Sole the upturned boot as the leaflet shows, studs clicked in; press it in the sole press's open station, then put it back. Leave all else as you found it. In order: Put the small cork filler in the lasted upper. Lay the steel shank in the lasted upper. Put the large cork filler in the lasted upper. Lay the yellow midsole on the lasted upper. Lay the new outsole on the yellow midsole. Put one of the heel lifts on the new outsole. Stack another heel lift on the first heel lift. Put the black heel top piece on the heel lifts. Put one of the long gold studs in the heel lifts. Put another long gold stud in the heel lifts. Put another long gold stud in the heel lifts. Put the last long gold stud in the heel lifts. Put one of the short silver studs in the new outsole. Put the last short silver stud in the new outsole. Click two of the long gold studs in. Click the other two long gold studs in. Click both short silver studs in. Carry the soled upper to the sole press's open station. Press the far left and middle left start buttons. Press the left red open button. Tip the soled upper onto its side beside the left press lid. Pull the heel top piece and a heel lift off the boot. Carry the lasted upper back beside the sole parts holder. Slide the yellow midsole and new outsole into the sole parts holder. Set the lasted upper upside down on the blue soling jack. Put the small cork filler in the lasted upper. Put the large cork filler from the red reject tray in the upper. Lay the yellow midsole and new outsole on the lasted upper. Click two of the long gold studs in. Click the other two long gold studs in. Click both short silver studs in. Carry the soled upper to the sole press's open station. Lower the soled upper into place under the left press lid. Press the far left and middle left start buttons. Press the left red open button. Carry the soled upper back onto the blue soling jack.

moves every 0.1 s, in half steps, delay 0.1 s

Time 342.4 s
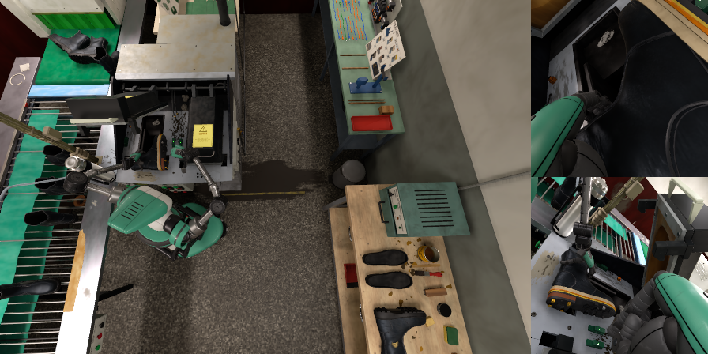C574 R364811370481596519405477522000t521544580i518548625m507544574r490540566l478538560e435809295 L254903394501600499509499400096t515531611i521383617m504382617r487381614l471387596e231791321

Lt500506496i500488491m500489492r500491493l498489489
Lt500505496i500490493m500491493r500491493
Lt500503497i500495496
Ll499497496
hold
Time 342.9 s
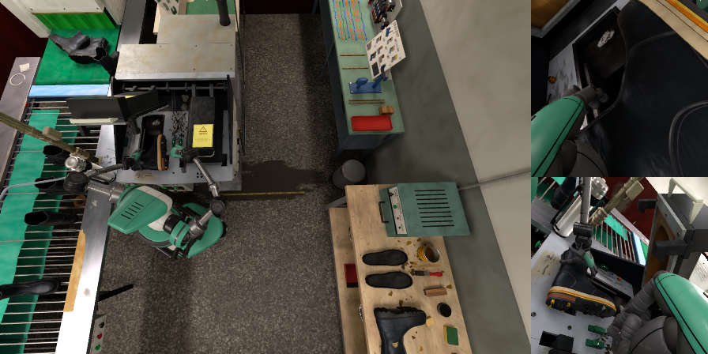C574 R364811370481596519405477522000t521544580i518548625m507544574r490540566l478538560e435809295 L254903394501600499509499400096t515537606i521371607m504370608r487369605l470376585e231791321

L500496500
L500482500
L500468500
L503458499
L502456501e538462485
L502454507e516482472
